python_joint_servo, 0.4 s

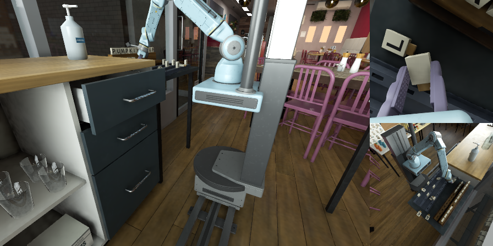R joints -22 46 -37 100 58 52 68, 650 29 849, 32 28 -90, 65 -76 0, 31. Torso joints 453. Base. Camera -127 988 982, 37 -83 -42, -91 -42 3
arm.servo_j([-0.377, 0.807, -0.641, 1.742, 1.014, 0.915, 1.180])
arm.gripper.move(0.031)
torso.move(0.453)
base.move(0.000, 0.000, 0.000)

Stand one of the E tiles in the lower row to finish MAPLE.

arm.servo_j([-0.198, 0.767, -0.459, 1.716, 0.684, 1.121, 0.661])
arm.gripper.move(0.021)
